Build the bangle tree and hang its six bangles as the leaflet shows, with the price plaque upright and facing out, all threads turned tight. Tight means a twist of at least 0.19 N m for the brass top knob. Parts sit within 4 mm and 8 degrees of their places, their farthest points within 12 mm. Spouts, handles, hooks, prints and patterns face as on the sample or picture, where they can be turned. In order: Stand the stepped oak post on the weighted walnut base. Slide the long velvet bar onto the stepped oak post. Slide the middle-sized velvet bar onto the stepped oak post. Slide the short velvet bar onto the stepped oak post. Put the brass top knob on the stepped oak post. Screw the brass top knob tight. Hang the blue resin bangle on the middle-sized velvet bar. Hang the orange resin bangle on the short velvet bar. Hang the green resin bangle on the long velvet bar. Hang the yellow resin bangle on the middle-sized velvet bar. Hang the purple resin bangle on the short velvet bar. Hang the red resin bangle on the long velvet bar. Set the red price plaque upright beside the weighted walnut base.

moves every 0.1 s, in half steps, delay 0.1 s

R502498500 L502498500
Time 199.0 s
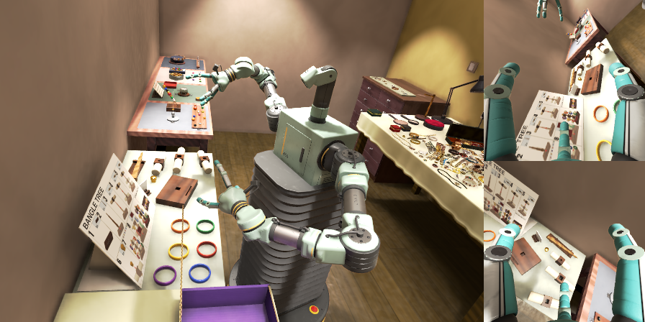C529 R462611589419550469466505594142t500418647i571541647m429541647e543605665 L496650471453507588582540541142t500582647i571459647m429459647e587633391

L506486504498500502500
L512466512494500504500
L520438526488498506500
L528414540482498508500
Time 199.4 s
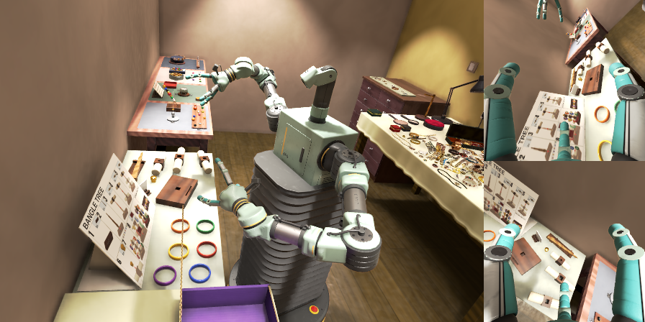C529 R462611589419550469466505594142t500418647i571541647m429541647e543605665 L497647472453508588581542540142t500582647i571459647m429459647e588631391

L532392546480498510500
L536374542480498510500
L532368518486498508500
L528366484e544402510
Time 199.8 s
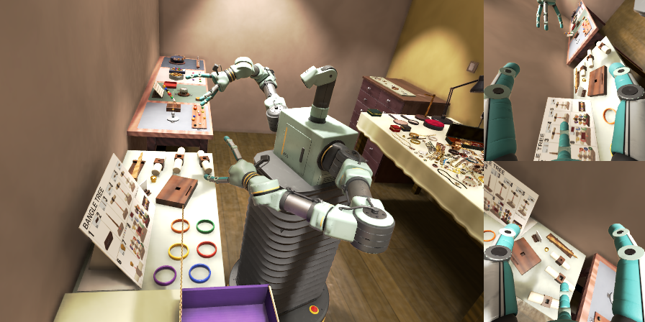C529 R462611589419550469466505594142t500418647i571541647m429541647e543605665 L502629479451516586579550536142t500582647i571459647m429459647e590616391

L518378446504500500500e548434508
L509394412512502494500
R504496498 L501414398518502492500
L499428400520502490500
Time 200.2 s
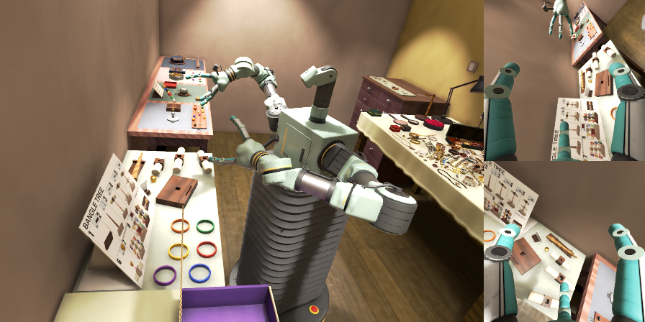C529 R462611589419550469466505594142t500418647i571541647m429541647e543605665 L504609469451514586579549537142t500582647i571459647m429459647e598602392

L501440420518502492500
L502450444514502494500
L504464468510502496500
hold
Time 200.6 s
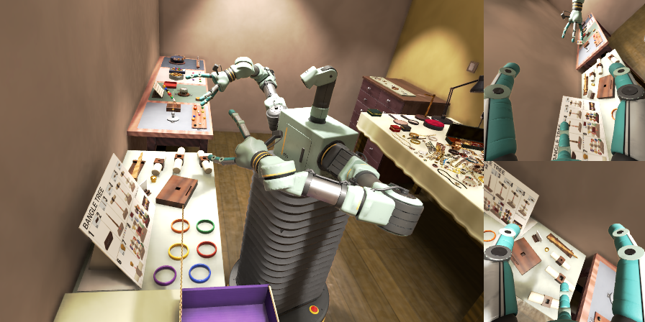C529 R462611589419550469466505594142t500418647i571541647m429541647e543605665 L504599456452508588582541541142t500582647i571459647m429459647e601602392

hold
L502496500
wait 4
L504496502
hold
hold
hold
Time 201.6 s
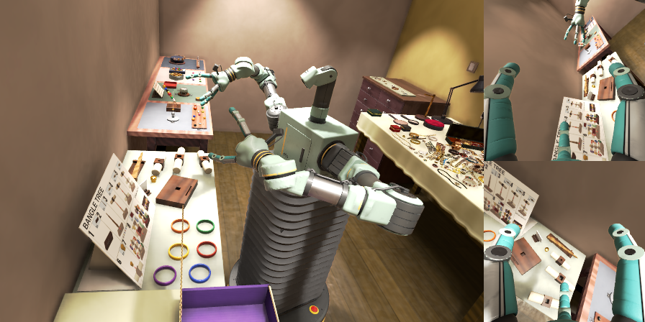C529 R462611589419550469466505594142t500418647i571541647m429541647e543605665 L504597455453507588582540541142t500582647i571459647m429459647e601602392

B500499500
B499491500
R502498502 B499477500
B498461500
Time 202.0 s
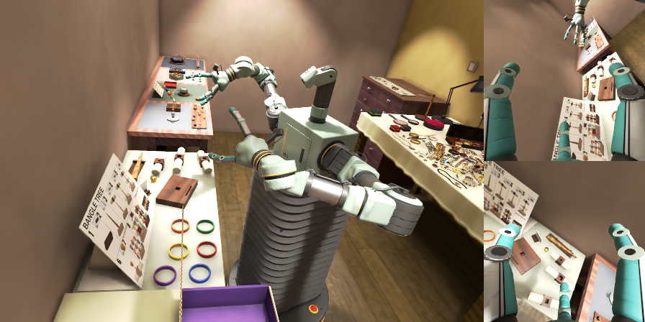C529 R462610590419550469466504594142t500418647i571541647m429541647e542605666 L504597456453506588582540541142t500582647i571459647m429459647e601602393

B497450500
B496445500
B497445500
B497451500
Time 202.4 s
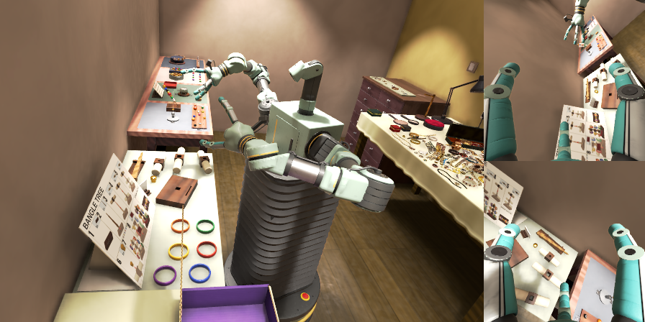C529 R451611614419550468467505594142t500418647i571541647m429541647e533605689 L493597481453508588582540541142t500582647i571459647m429459647e590602416

B498462501
B499476501
hold
hold
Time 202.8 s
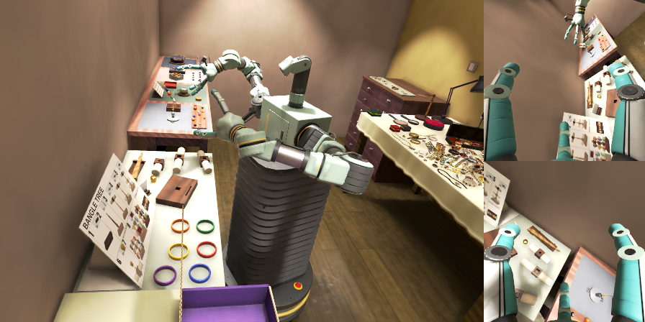C529 R446611624419550468466505594142t500418647i571541647m429541647e527605698 L489597490453507588582540541142t500582647i571459647m429459647e587602426

hold
hold
hold
hold
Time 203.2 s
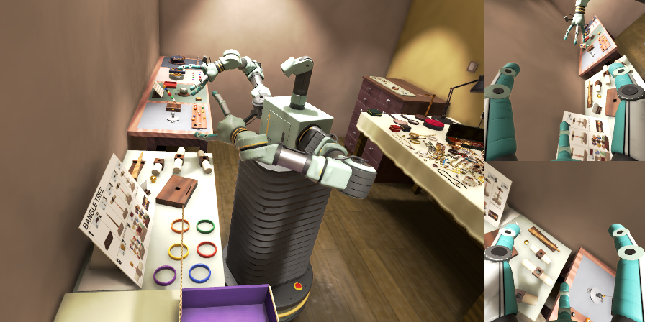C529 R447611622419550469466504594142t500418647i571541647m429541647e527605699 L490597488453507588582540541142t500582647i571459647m429459647e586602426

hold
hold
hold
hold
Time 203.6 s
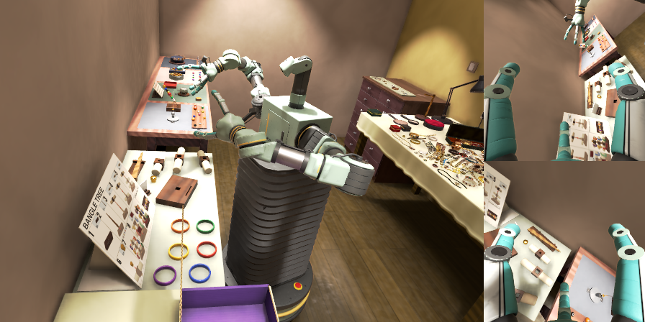C529 R447611623419550468466505594142t500418647i571541647m429541647e527605699 L489597489453507588582540541142t500582647i571459647m429459647e586602426

hold
hold
hold
R502498500
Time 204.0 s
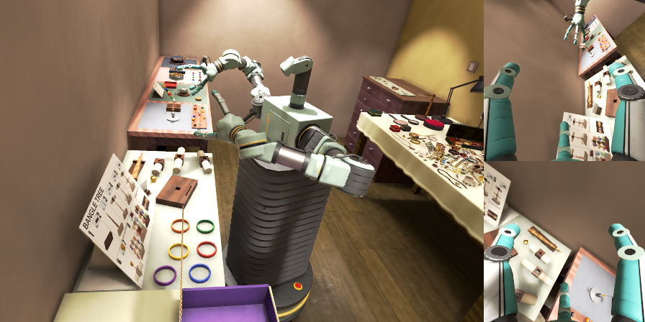C529 R447611623419550469466505594142t500418647i571541647m429541647e527605699 L489597489453507588582540541142t500582647i571459647m429459647e586602426

R504500496500498498500
R504504490498494496500
R506508482496490494500e492500498
R508512474494486492500e492498498
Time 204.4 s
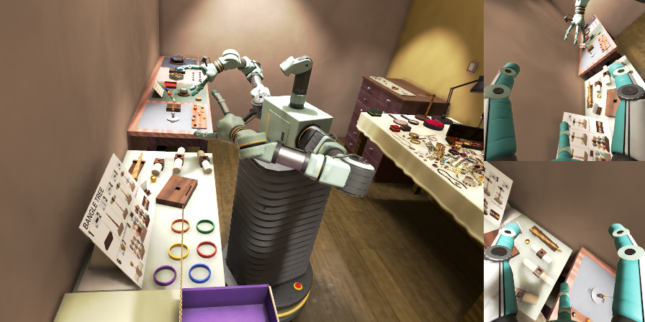C529 R447612621421551466464506593142t500418647i571541647m429541647e527605699 L489597489453507588582540541142t500582647i571459647m429459647e586602426

R510516466492482488500e490496498
R514518460490478486500e484498496
R516520452486474482500e482500498
R518518446482472482500e480500496
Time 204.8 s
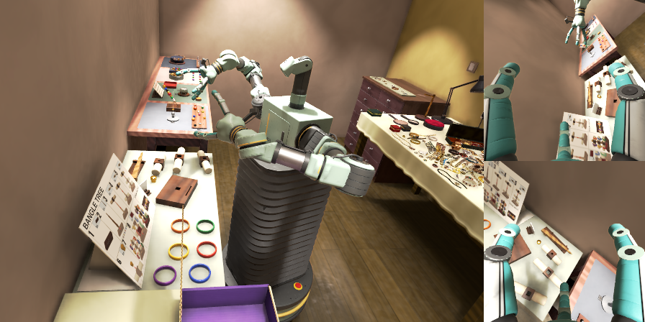C529 R449615615429555456455513589142t500418647i571541647m429541647e526605698 L489597489453507588582540541142t500582647i571459647m429459647e586602426

R520516442478470480500e476504496
R521510438474470480500e474500494
R521504436470470478500e472502496
R519496438464472478500e472502494
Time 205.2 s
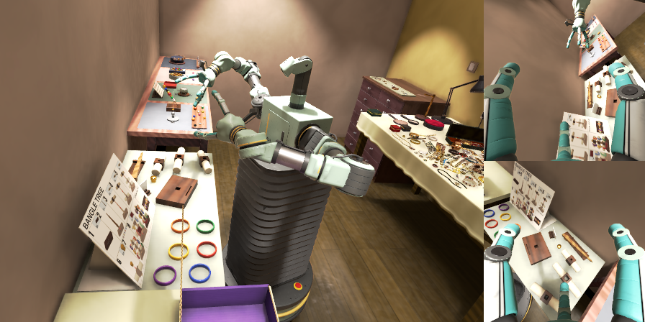C529 R452618604445555438443530577142t500418647i571541647m429541647e522605698 L489597489453507588582540541142t500582647i571459647m429459647e586602426

R517486440460476478500e472506496
R508478444454480480500e472508494
R498470448452484480500e468508494
R486466456448490478500e468508494
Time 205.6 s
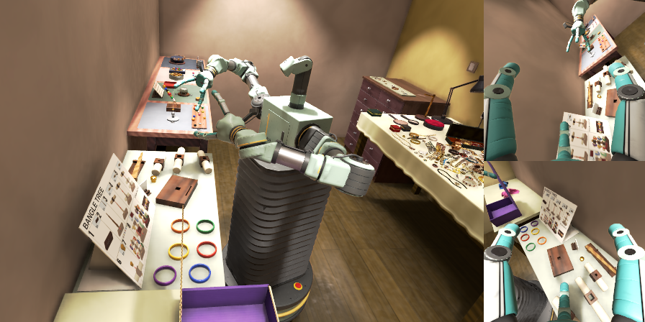C529 R455615593462544419439554558142t500418647i571541647m429541647e518605697 L489597489453507588582540541142t500582647i571459647m429459647e586602426

R472462466448498478500e468508494
R458464478446506476500e470510494
R442468490448514476500e468512492
R428476501450522474500e470516494
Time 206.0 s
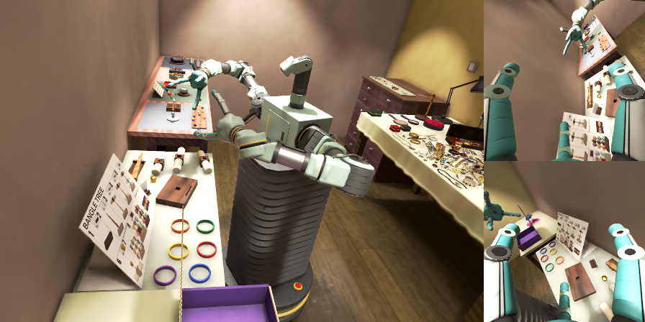C529 R449609587467522408448577537142t500418647i571541647m429541647e513606696 L489597489453507588582540541142t500582647i571459647m429459647e586602426

R416488513454528474500e470514492
R406502525458534472500e472512492
R400518535464540470500
R398536545472544468500
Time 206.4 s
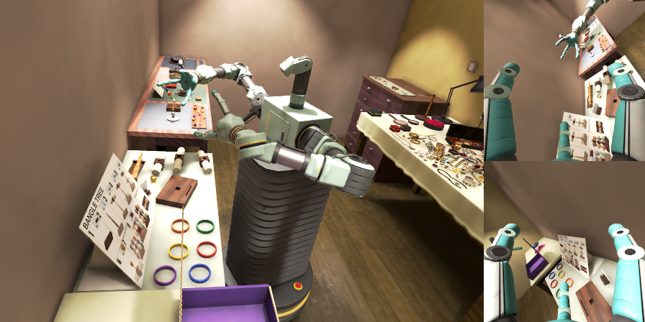C529 R431608590451502413469593520142t500418647i571541647m429541647e507609694 L489597489453507588582540541142t500582647i571459647m429459647e586602426

R402554551478546466500
R406570557484546464500e474518492
R415582561488544464500e478518494
R425596563494544462500e478520494
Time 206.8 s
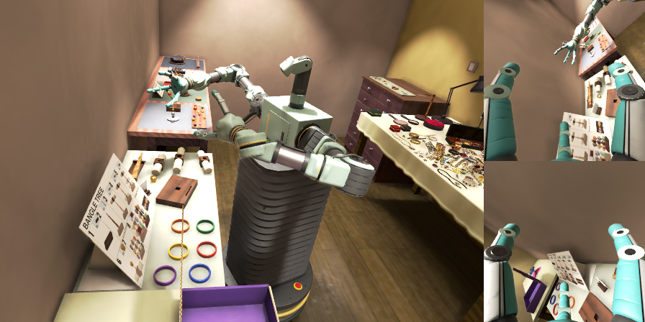C529 R416616599433504426490598514142t500418647i571541647m429541647e504611694 L489597489453507588582540541142t500582647i571459647m429459647e586602426

R437606563498542460500e480516494
R451604562502538462500e482516494
R466604556504534464500
R476598552506530466500
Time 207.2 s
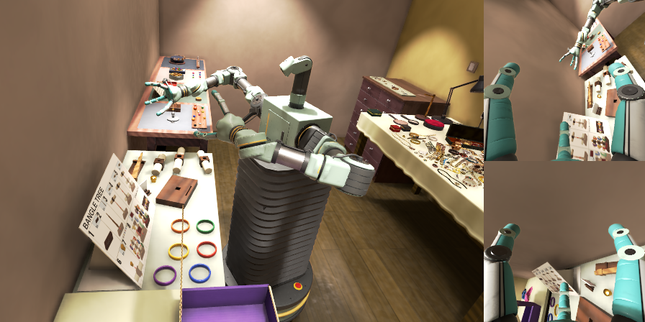C529 R404635610420520444516598512142t500418647i571541647m429541647e501614693 L489597489453507588582540541142t500582647i571459647m429459647e586602426

R486592548508526468500
R494582542508520472500e488514496
R500572536508518474500
R504558528506514478500
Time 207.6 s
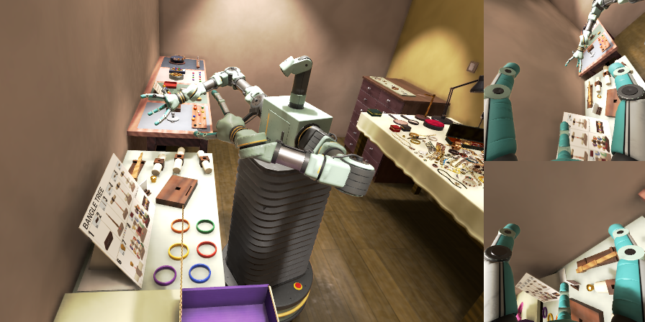C529 R401652618418538457536592512142t500418647i571541647m429541647e499615692 L489597489453507588582540541142t500582647i571459647m429459647e586602426

R506546522506510482500
R506532514504506488500
R504518508
R504506504502502498500
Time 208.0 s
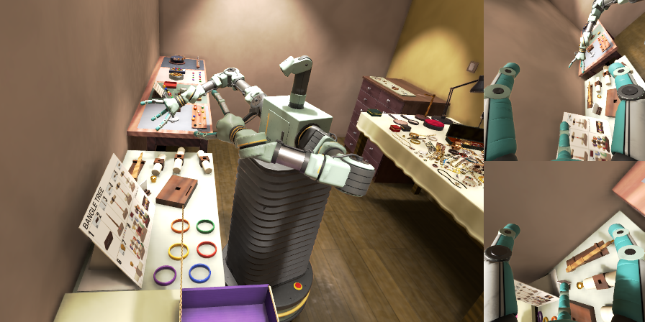C529 R401660622420547463546588513142t500418647i571541647m429541647e499616692 L489597489453507588582540541142t500582647i571459647m429459647e586602426

hold
hold
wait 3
R504494500
hold
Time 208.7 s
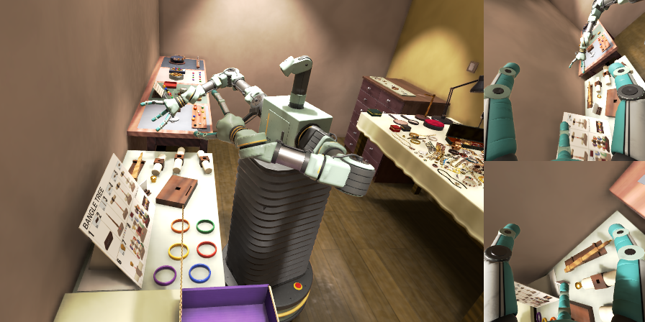C529 R402661623420548464546588513142t500418647i571541647m429541647e498616692 L489597489453507588582540541142t500582647i571459647m429459647e586602426

hold
hold
R504498496t500501500i499500500m501500500
R500504482500500498500t500509500i492496500m508496500
R494512464500500494500t500512500i490494500m510494500
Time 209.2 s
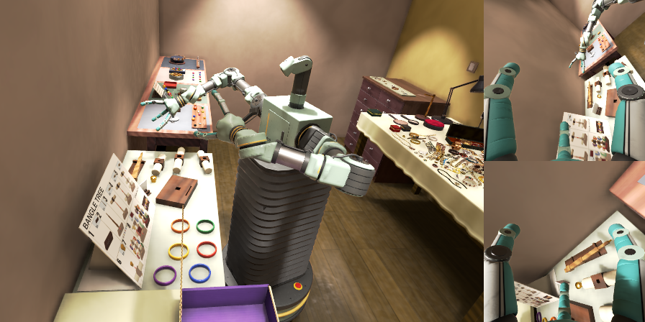C529 R402660623420548464546588513142t500418647i571541647m429541647e499616692 L489597489453507588582540541142t500582647i571459647m429459647e586602426

R486510444500498484500t500511500i491494500m509494500
R481504430498496472500t500508499i491495499m509495499
R477500420498496460500t500506500i491495500m509495500
R477502410500496448500t500505500i491495500m509495500
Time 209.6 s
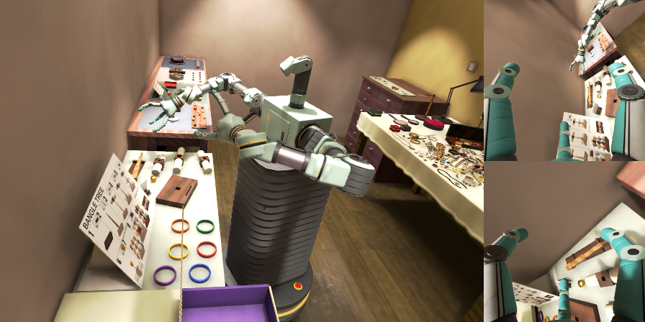C529 R399662615424554464553584513120t500432647i559534647m441534647e492625688 L489597489453507588582540541142t500582647i571459647m429459647e586602426

R479512406503496440500t500506500i490494500m510494500
R481526406505496436500t500507500i490494500m510494500
R485546412507498434500t500508500i490494500m510494500
R487568418509500434500t500508500i490494500m510494500
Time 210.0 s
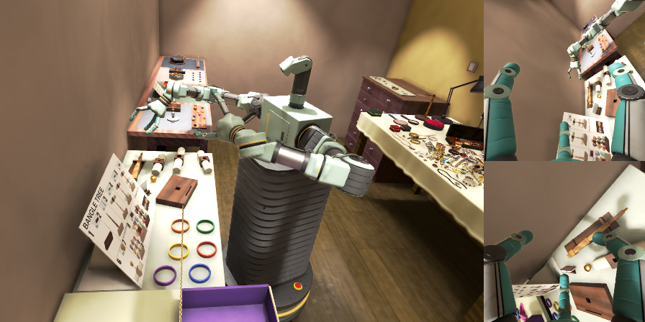C529 R395667598450578463580558515095t500440647i546527647m454527647e469641665 L489597489453507588582540541142t500582647i571459647m429459647e586602426

R489588426509504436500t500508500i490494500m510494500
R491608432509506438500t500508500i490494500m510494500
R492616442508506444500t500508500i496497500m504497500
R496614454508506454500t500511500i495497500m505497500
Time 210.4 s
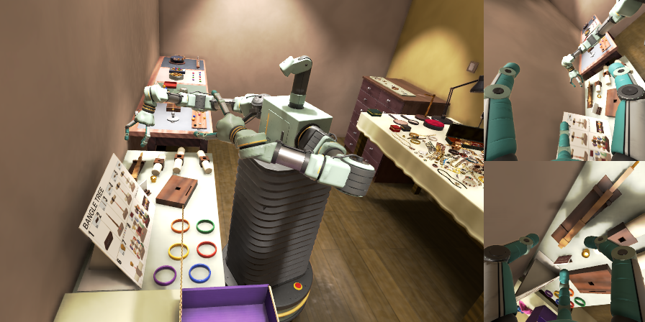C529 R394680586479592466595527515074t500449647i536521647m464521647e459644649 L489597489453507588582540541142t500582647i571459647m429459647e586602426

R498596470508504466500t500512500
R502576482506504478500t500502500i495497499m505497499
R502550492504502486500t500512497i482490494m518490494
Rt500503499i497498499m503498499
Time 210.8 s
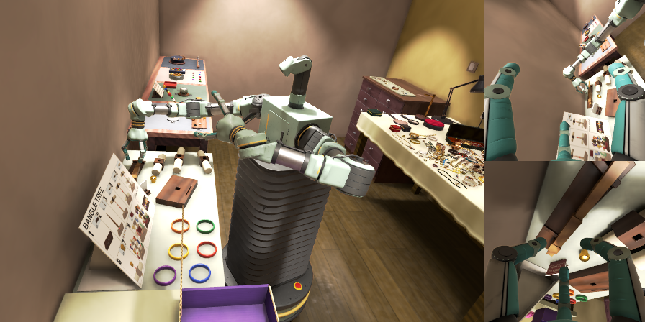C529 R393698579501596471599503514059t500460647i532518647m468518647e454648632 L489597489453507588582540541142t500582647i571459647m429459647e587602426

R502508500t500514497i488493496m512493496
Rt500499502i509505503m491505503
Rt500498501
hold
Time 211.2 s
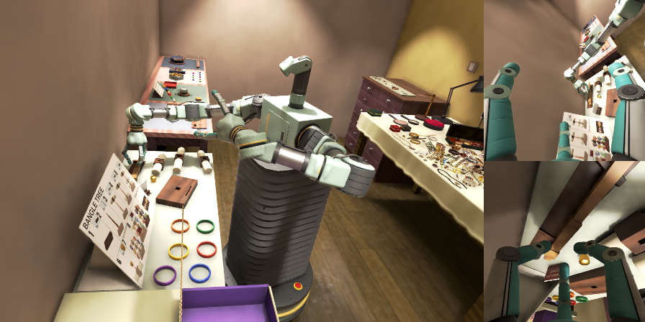C529 R393702579504596472599500513042t500468646i524514645m476514645e453649629 L489597489453507588582540541142t500582647i571459647m429459647e587602426

hold
R504514500
R504528498500502502500
R504540496
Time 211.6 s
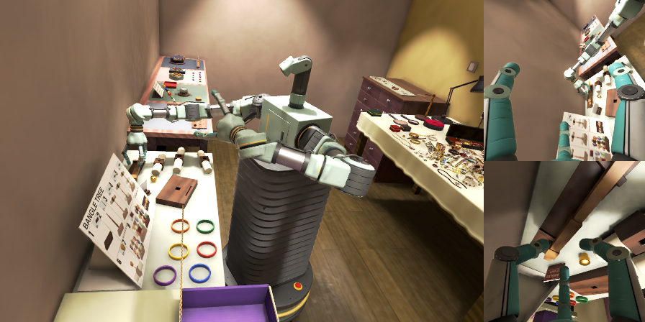C529 R393702579504596472599500513055t500464646i531518647m469517647e453649629 L489597489453507588582540541142t500582647i571459647m429459647e586602426

R504540496
R504536496500502500500
R504532498t500503501i496498500m504498500
R502526498t500504501i495498500m505498500
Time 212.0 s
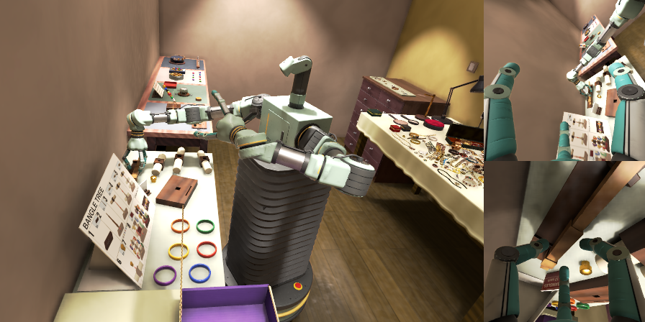C529 R394710578503596472599500512055t500464646i531518647m469518647e454653628 L489597489453507588582540541142t500582647i571459647m429459647e586602426

R504522498t500504500i495497500m505497500
R502512498t500506500i495497500m505497500
Rt500506500i495497500m505497500
R502498500t500505500i495497500m505497500
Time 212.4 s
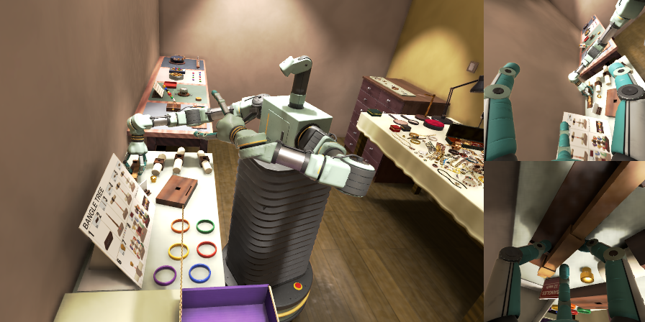C529 R394715577503596472599500512042t500470647i525514647m475514647e455655626 L489597489453507588582540541142t500582647i571459647m429459647e586602426

Rt500506500i495497500m505497500
Rt500506500i495497500m505497500
Rt500506500i495497500m505497500
Rt500500499i495497500m501499500
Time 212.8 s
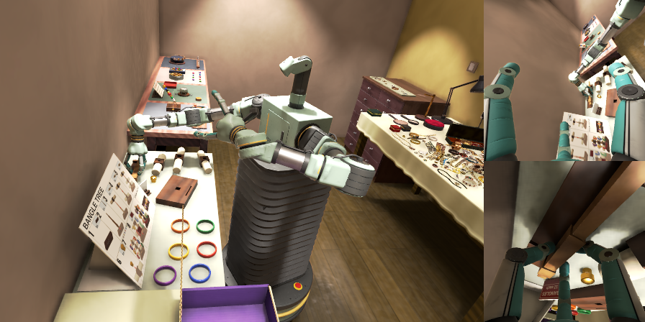C529 R394715577503596472599500512031t500476647i520512647m480512647e455655626 L489597489453507588582540541142t500582647i571459647m429459647e586602426

Ri494496499
Ri494496499
Ri494496499
Rt500501500i494496499
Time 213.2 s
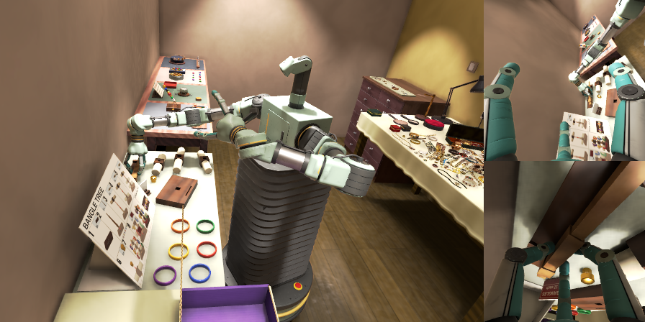C529 R394715577503596472599500512029t500474647i516510647m481511647e455655626 L489597489453507588582540541142t500582647i571459647m429459647e586602426

Rt500501500i494496499
Rt500501500i494496499
Ri494496499
Ri494495499
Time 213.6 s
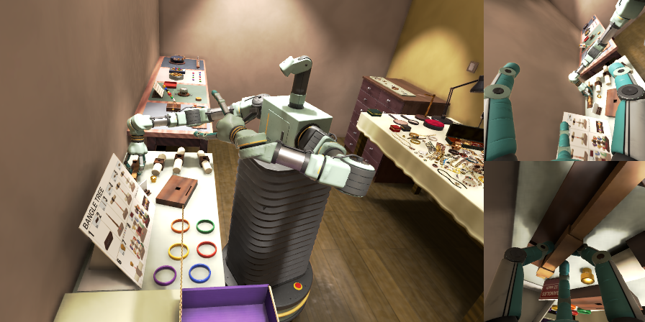C529 R394715577503596472599500512027t500473647i513508648m481511647e455655626 L489597489453507588582540541142t500582647i571459647m429459647e586602426

Ri493495498
Ri493494498
Rt500508497i490493494m508496496
Rt500521491i476484481m524487486
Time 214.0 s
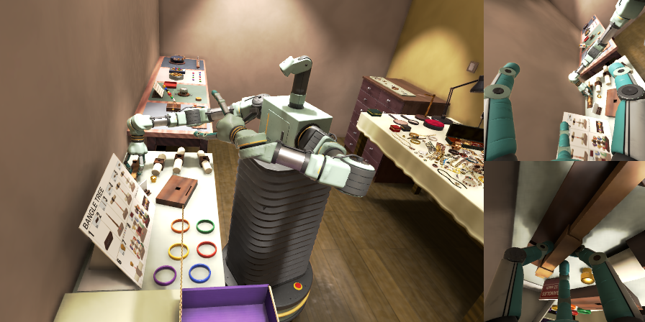C529 R394715577503596472599500512025t500472647i509507648m481511647e455655626 L489597489453507588582540541142t500582647i571459647m429459647e586602426

R504494500t500533482i465478465m535480473
R504478500t500535480i466475462m531482473
R504460500500500502500i470475467m527483476
R504434498500494506500t500534480i471475467
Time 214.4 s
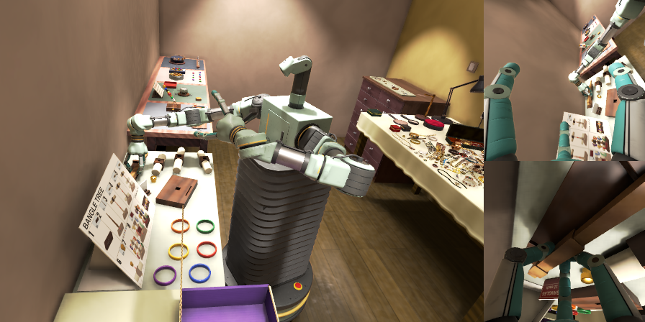C529 R394713577503596472599500512012t500475646i501507644m491506642e455654627 L489597489453507588582540541142t500582647i571459647m429459647e586602426

R508416496500488514500
R518398484498474524500
R530390470498464534500
R542390458498456540500e504472542
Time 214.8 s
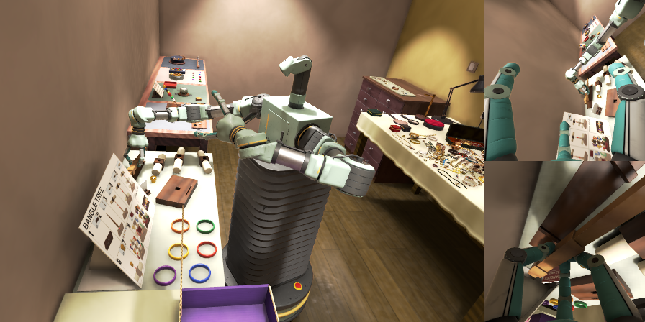C529 R395699576497596471597510521012t500475646i501507645m491506642e455650634 L489597489453507588582540541142t500582647i571459647m429459647e587602426

R548398452498452542500
R552406450500450542500i472474468
R554412448500448542500
R554414450500448542500
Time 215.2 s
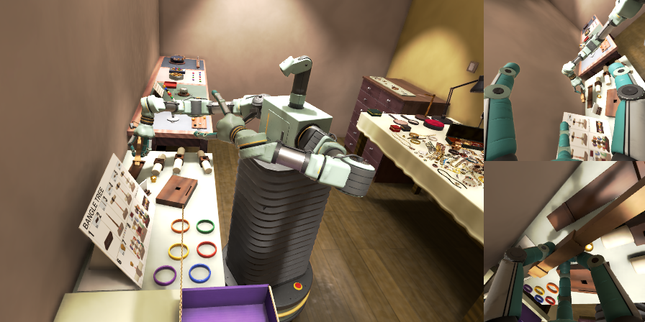C529 R401684568483593468585530543012t500475646i501507645m491506642e456647639 L489597489453507588582540541142t500582647i571459647m429459647e586602426

R556418450498448542500
R558416452498450542500
R562416451500450542500
R564410451500450542500i473473468
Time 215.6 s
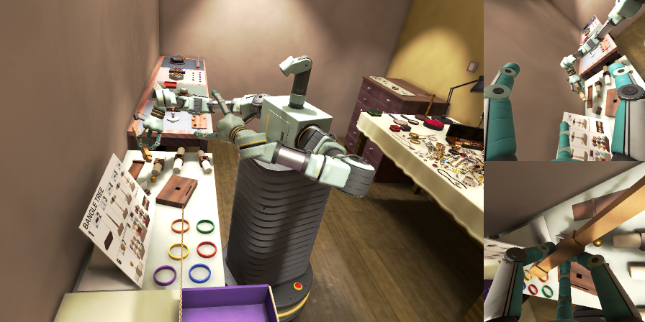C529 R410670559471587460557549566012t500475646i501507645m491506642e456645641 L489597489453507588582540541142t500582647i571459647m429459647e586602426

R566408449500452542500
R562410453498456538500
R558416456498464532500
R546430466498474522500
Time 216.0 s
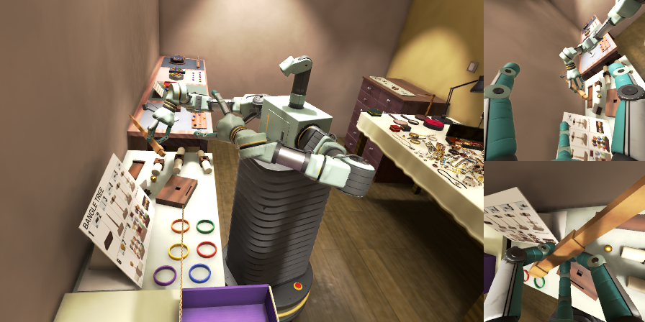C529 R421654550463579451523559577012t500475646i501507645m492506642e455641640 L489597489453507588582540541142t500582647i571459647m429459647e586602426

R534446474498484516500
R518466486498490508500i474472469
hold
hold
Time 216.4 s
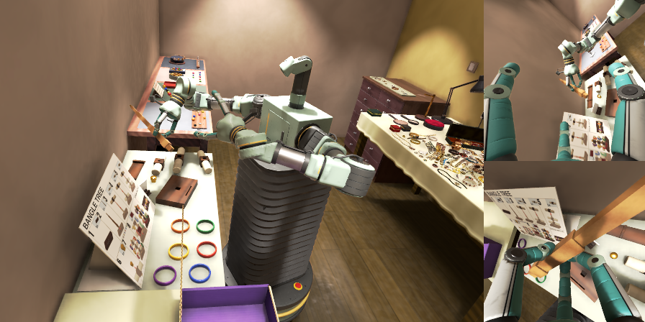C529 R427644544461574445506562579012t500475646i501507645m492506642e453637637 L489597489453507588582540541142t500582647i571459647m429459647e586602426

hold
R502498502
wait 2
Ri475471469
R502498504
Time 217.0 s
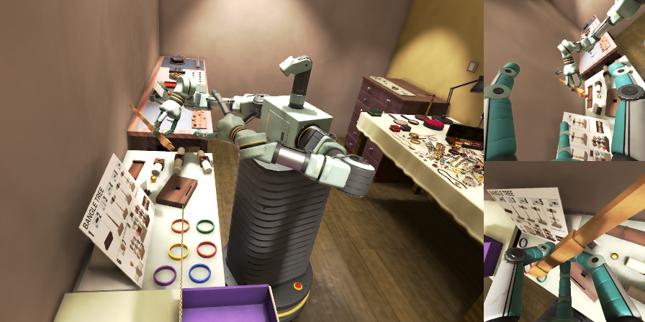C529 R427644544461574445505562578012t500475646i502507645m492506642e453637637 L489597489453507588582540541142t500582647i571459647m429459647e586602426

hold
hold
hold
Rt499534479i476471470m527483475
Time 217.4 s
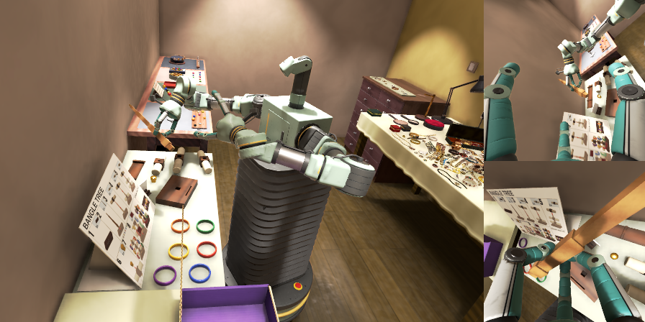C529 R427644545461574445505562578012t500475646i502507645m492506642e453637637 L489597489453507588582540541142t500582647i571459647m429459647e586602426

R502490500 L502492502
R502480500e498488492 L502480502e494484500
R502464500e498472492 L502464502e494468500
R502450502e498458494 L502450502e494452500
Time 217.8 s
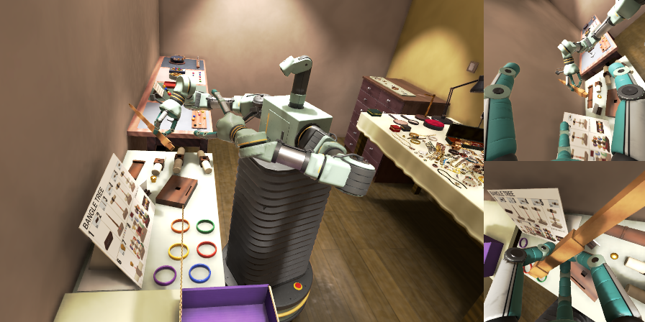C529 R427643545461574445505562578012t500475646i502507645m492506642e453637637 L489595489453507588582540541142t500582647i571459647m429459647e586601426

R502440502e498446494 L504440502e494446502
R504438502t499534480i477471471e498446494 L504440502e494446502
R502442502e498448494 L502442502e494448500
R502442502e498448496 L502444502e492448500
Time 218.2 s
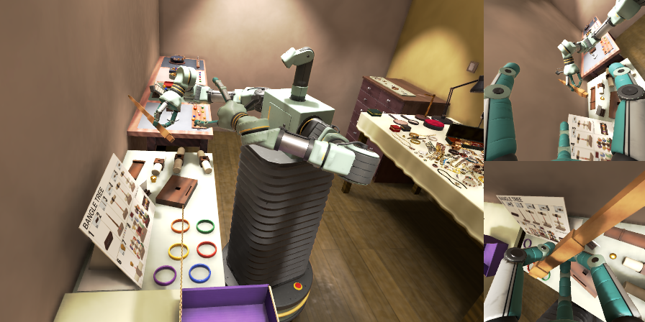C529 R427632545461574445505562578012t500475646i502507645m492506642e453626636 L489584489453507588582540541142t500582647i571459647m429459647e586590426

R502446502e500450496 L502446502e494450500
R502446502e498450496 L502448502e494450500
R502450502t499534480i477470472e500454496 L502450502e494452500
R502448502e500452496 L502448502e494450500
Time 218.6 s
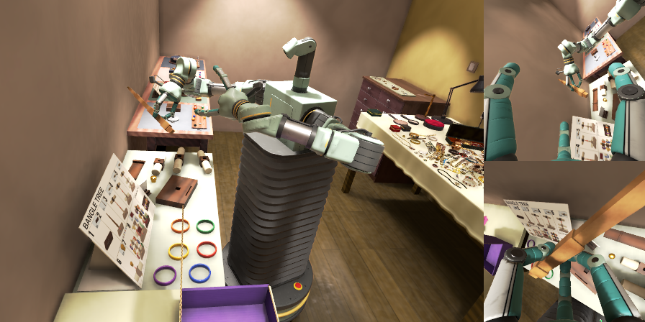C529 R427624545461574445505562578012t500475646i502507645m492506642e453619636 L489576489453507588582540541142t500582647i571459647m429459647e586584426

R502446502e500452496 L502446502e494448500
R504442502e498448496 L502444502e494446500
R504444502e498450494 L504446502e494448500
R504446502e498450494 L504446504e494450500
